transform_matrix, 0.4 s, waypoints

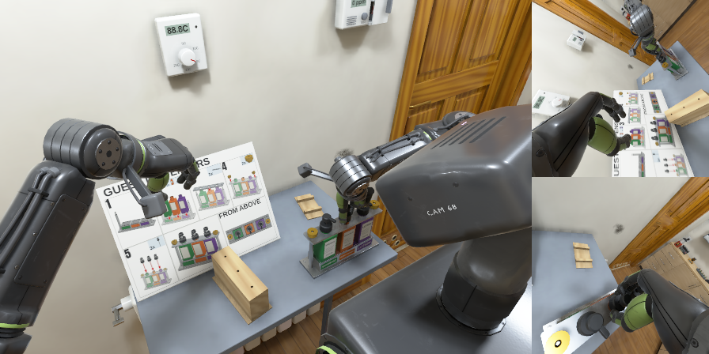R 403 -172 1049, 0 1 -100, 58 -82 -1, 24, tips 15 27 124, 23 67 125, 6 66 124, -10 43 56, -22 41 51. L 442 223 1268, 43 0 -90, -30 94 -14, 31, tips 15 -24 124, 24 -70 125, 6 -70 125, -10 -40 66, -21 -39 60. Base. Camera -63 295 1625, 73 -37 -58, -48 -87 -4
right matrix: 0.817 0.577 0.003 0.403 0.577 -0.817 0.009 -0.172 0.008 -0.006 -1.000 1.049; gripper: 0.024; thumb: 0.015 0.027 0.124; index: 0.023 0.067 0.125; middle: 0.006 0.066 0.124; ring: -0.010 0.043 0.056; little: -0.022 0.041 0.051
left matrix: -0.851 -0.300 0.431 0.442 -0.331 0.944 0.005 0.223 -0.408 -0.138 -0.902 1.268; gripper: 0.031; thumb: 0.015 -0.024 0.124; index: 0.024 -0.070 0.125; middle: 0.006 -0.070 0.125; ring: -0.010 -0.040 0.066; little: -0.021 -0.039 0.060
base: 0.000 0.000 0.000

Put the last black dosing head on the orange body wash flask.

right matrix: 0.766 0.643 -0.004 0.404 0.643 -0.766 0.004 -0.170 0.000 -0.005 -1.000 1.050; gripper: 0.025; thumb: 0.015 0.025 0.124; index: 0.023 0.069 0.125; middle: 0.006 0.067 0.124; little: -0.021 0.040 0.052
left matrix: -0.851 -0.300 0.431 0.442 -0.330 0.944 0.005 0.223 -0.408 -0.138 -0.902 1.268; gripper: 0.032; index: 0.023 -0.070 0.125; middle: 0.006 -0.069 0.125; little: -0.021 -0.040 0.059
